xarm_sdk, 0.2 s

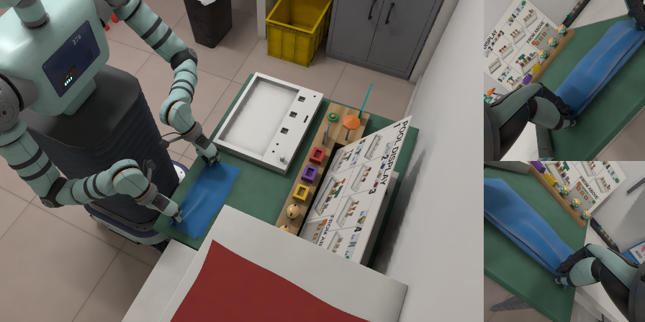R 478 -199 14, 1 0 -100, 100 -8 1, 1, tips 11 34 105, 18 47 106, 4 47 106. L 486 2 14, 1 0 -100, -100 8 -1, 1, tips 12 -28 106, 18 -40 105, 4 -41 106. Base. Camera 907 -470 1056, -28 43 -86, 89 45 -6
right.set_servo_cartesian([477.9, -198.6, 14.1, 179.5, 0.0, 85.2])
right.set_gripper_position(6)
right.move_thumb(11.4, 33.9, 105.4)
right.move_index(17.9, 46.9, 106.1)
right.move_middle(3.6, 47.2, 105.6)
left.set_servo_cartesian([485.8, 1.9, 14.3, -179.6, 0.2, -94.5])
left.set_gripper_position(7)
left.move_thumb(12.4, -27.6, 106.0)
left.move_index(18.5, -40.3, 104.9)
left.move_middle(3.6, -41.3, 105.8)
base.move(0.0, 0.0, 0.0)

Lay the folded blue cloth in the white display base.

right.set_servo_cartesian([478.1, -198.6, 13.4, 179.7, -0.1, 85.2])
right.set_gripper_position(0)
right.move_thumb(13.4, 46.8, 101.3)
right.move_index(17.2, 38.6, 103.2)
right.move_middle(3.8, 43.4, 103.8)
left.set_servo_cartesian([486.1, 1.8, 13.8, -179.6, 0.2, -94.5])
left.set_gripper_position(0)
left.move_thumb(13.4, -45.2, 101.0)
left.move_index(16.5, -32.2, 102.0)
left.move_middle(3.6, -38.8, 103.8)
base.move(0.1, 0.0, 0.0)
